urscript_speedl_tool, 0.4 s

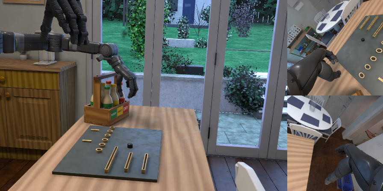R -170 33 661, 0 100 0, 85 0 -53, 96, tips 15 -12 123, 21 106 124, 4 106 125, -13 107 122, -28 104 102. L -70 319 1384, 0 100 1, -89 0 46, 30, tips 15 -24 124, 24 -69 125, 7 -70 125, -10 -40 66, -21 -40 59. Base. Camera 494, 1 23 97, 100 -4 0

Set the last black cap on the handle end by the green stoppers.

speedl(in_tool([0.000, 0.000, 0.000, 0.00, 0.00, 0.00]), a=5) # right
rq_move(0) # right
set_thumb([0.000, 0.000, 0.000]) # right
set_index([0.000, 0.000, 0.000]) # right
set_middle([0.000, 0.000, 0.000]) # right
set_ring([0.000, 0.000, 0.000]) # right
set_little([0.000, 0.000, 0.000]) # right
speedl(in_tool([0.174, -0.126, 0.099, 0.00, 0.00, 0.00]), a=5) # left
rq_move(175) # left
set_thumb([0.000, 0.000, 0.000]) # left
set_index([0.000, 0.000, 0.000]) # left
set_middle([0.000, 0.000, 0.000]) # left
set_ring([0.000, 0.000, 0.000]) # left
set_little([0.000, 0.000, 0.000]) # left
set_base([0.000, 0.000, 0.000])
